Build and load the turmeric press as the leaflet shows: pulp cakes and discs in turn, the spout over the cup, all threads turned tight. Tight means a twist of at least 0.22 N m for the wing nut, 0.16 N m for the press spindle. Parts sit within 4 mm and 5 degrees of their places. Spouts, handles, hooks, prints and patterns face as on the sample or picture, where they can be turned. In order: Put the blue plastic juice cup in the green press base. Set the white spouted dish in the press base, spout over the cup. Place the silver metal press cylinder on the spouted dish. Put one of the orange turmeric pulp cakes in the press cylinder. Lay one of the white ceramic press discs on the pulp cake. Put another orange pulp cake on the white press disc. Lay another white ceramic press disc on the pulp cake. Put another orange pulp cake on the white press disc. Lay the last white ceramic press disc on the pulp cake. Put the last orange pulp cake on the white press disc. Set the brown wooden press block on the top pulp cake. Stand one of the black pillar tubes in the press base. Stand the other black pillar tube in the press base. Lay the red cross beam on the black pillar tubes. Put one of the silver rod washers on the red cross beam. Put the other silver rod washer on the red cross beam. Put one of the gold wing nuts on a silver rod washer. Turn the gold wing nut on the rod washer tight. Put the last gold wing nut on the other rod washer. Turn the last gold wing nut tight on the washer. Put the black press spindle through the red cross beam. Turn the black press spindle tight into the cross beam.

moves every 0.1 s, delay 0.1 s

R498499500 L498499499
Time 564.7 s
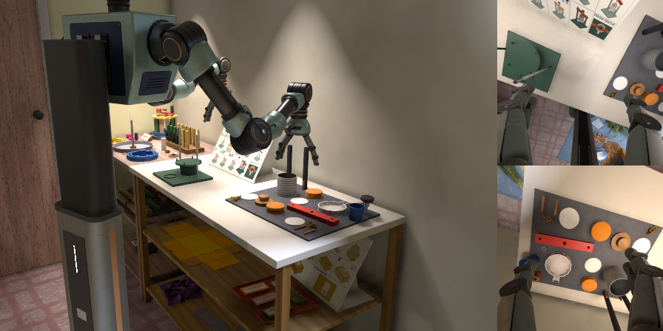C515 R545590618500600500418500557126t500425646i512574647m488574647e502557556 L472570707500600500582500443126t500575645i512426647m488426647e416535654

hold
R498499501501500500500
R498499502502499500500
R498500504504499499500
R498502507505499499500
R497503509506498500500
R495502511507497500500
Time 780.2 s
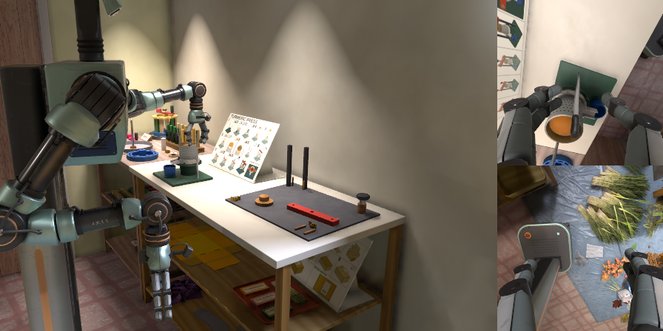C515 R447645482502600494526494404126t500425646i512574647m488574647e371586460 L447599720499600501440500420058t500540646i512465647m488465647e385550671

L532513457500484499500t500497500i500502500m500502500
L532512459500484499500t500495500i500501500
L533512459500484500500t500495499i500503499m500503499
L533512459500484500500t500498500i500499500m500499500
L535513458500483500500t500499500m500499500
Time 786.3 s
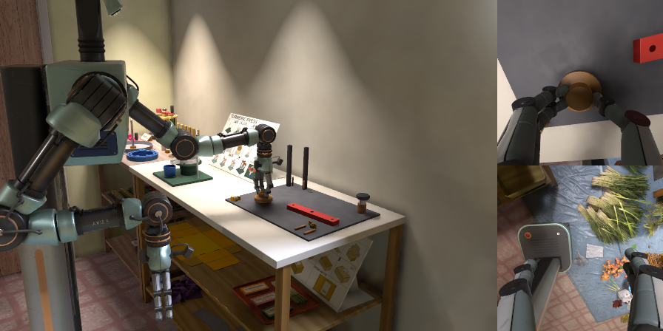C515 R448645482502600494526494404126t500425646i512574647m488574647e371586460 L516629648501600501543501410031t500525645i512476646m488477647e440579622

L470470532502500497500
L467470535503500498500
L467471535503500498500
L468470534502500498500
L467470535502500499500
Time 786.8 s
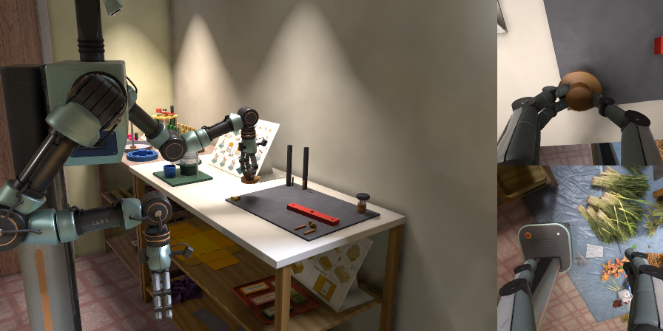C515 R447645482502600494526494404126t500425646i512574647m488574647e371586460 L500614666505600506543503410031t500525645i512476646m488477647e425581638

L467469535502500499500
L467470535
L467469535501500499500
L468471534
L468471534
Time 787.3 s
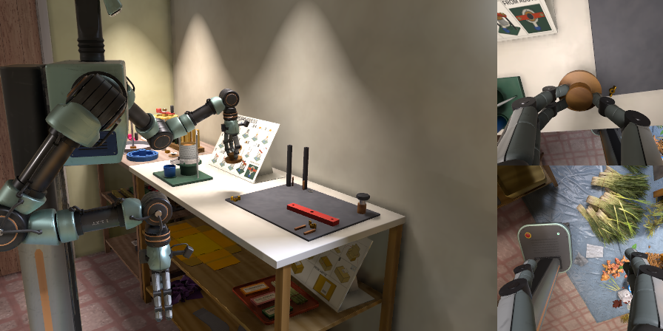C515 R447645482502600494526494404126t500425646i512574647m488574647e371586460 L483598685507599509543505410031t500525645i512476646m488477647e409571657

L467469535
L467469535
L468470534
L468470533
L467470534500500501500
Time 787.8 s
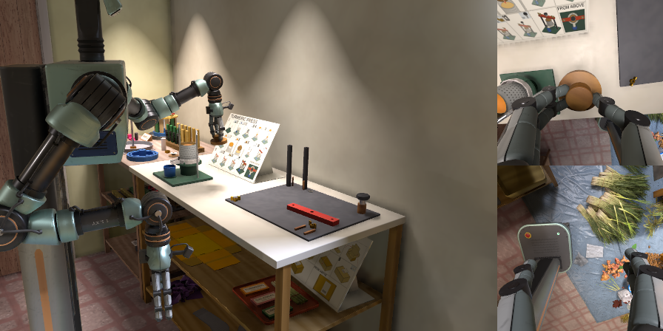C515 R447645482502600494526494404126t500425646i512574647m488574647e371586460 L467583705507599508543504410031t500525645i512476646m488477647e394553670

L466471536499500501500
L466475536499500501500
L465483538499500502500
L464492539498500502500
L463498540498500503500
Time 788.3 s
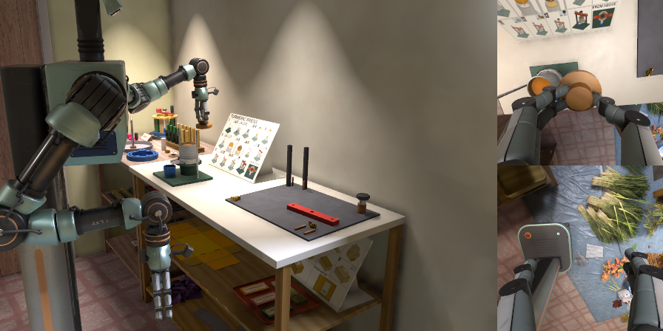C515 R447645482502600494526494404126t500425646i512574647m488574647e371586460 L449571725505600506543503410031t500525645i512476646m488477647e389541674

L464504539498500503500
L472521530498500503500
L479537521498500503500
L485542516499500502500
L489536512500500501500
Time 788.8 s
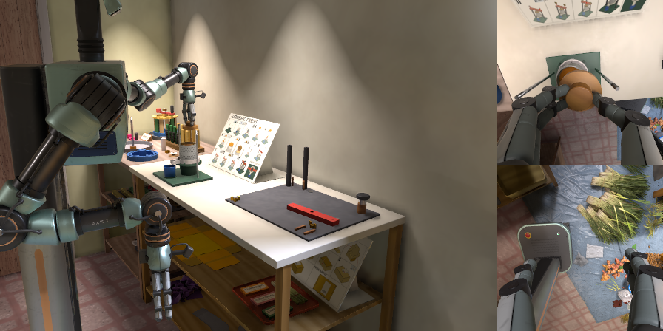C515 R447645482502600494526494404126t500425646i512574647m488574647e371586460 L433582742501600500543500410031t500525645i512476646m488476647e396541673

L492524507500500501500
L496514503
L498505500
L499501499
hold
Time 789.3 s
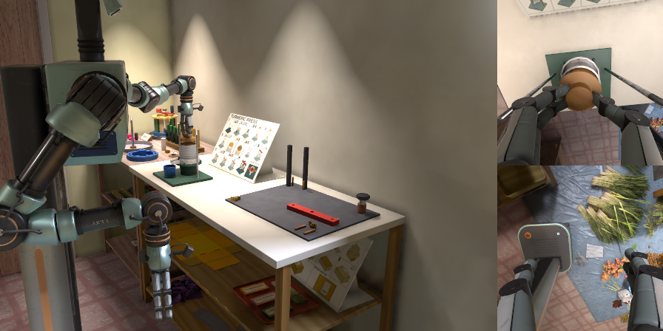C515 R447645482502600494526494404126t500425646i512574647m488574647e371586460 L430593745500600500543500410031t500525645i512476646m488477647e399542673

hold
hold
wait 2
L500498497
hold
hold
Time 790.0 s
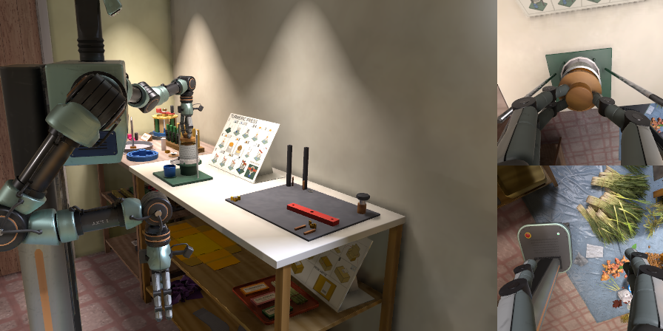C515 R447645482502600494526494404126t500425646i512574647m488574647e371586460 L431593745500600500543500410031t500525645i512476646m488477647e398542673

L499498498
hold
hold
L500501498500500501500
L500503498500500502500
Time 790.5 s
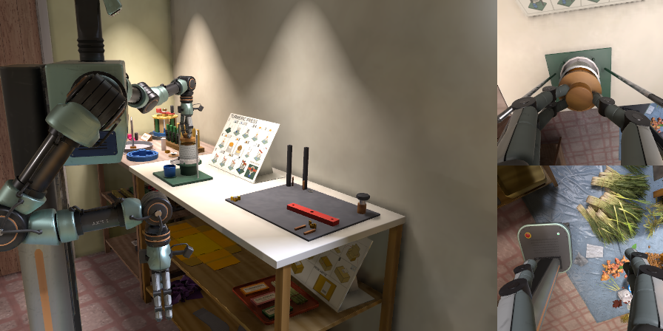C515 R447645482502600494526494404126t500425646i512574647m488574647e371586460 L431593745500600500543500410031t500525645i512476646m488477647e398543673

L500505498
L500506499
L499507499
L499506499
L499506498
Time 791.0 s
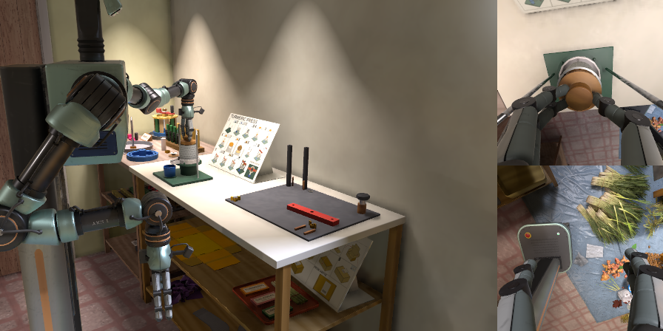C515 R447645482502600494526494404126t500425646i512574647m488574647e371586460 L431597745498600500543501410031t500525645i512476646m488477647e400544672

L499504498
L499501499
hold
hold
hold
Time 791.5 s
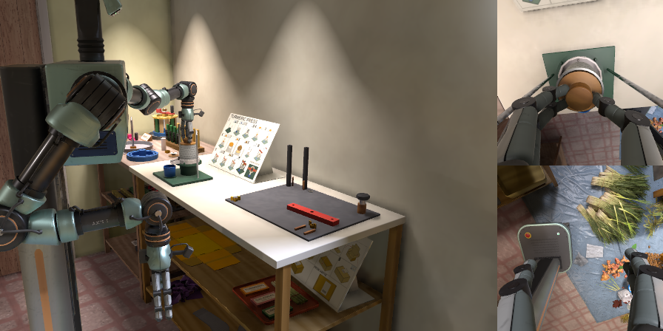C515 R447645482502600494526494404126t500425646i512574647m488574647e371586460 L431599745498600500543501409031t500525645i512476646m488477647e400544672

L499499498t500494499i500504499m500504499
Lt500499500i500501500m500501500
Lt500502500i500498500m500498500
Lt500503500i500497500m500497500
Lt500504500i500496500m500496500
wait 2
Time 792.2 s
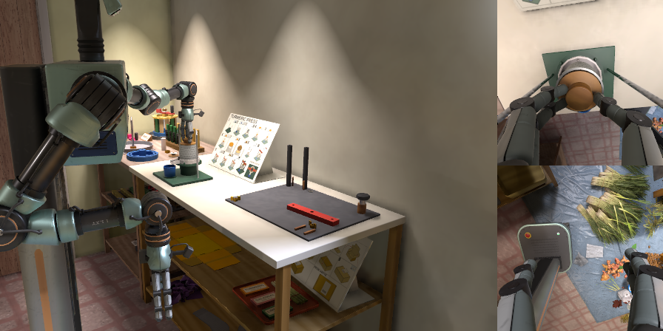C515 R447645482502600494526494404126t500425646i512574647m488574647e371586460 L431599745498600500543501410039t500529646i512473647m488473647e400544672

hold
L500496499i500499500m500499500
L500492499
L499485498
L499478498
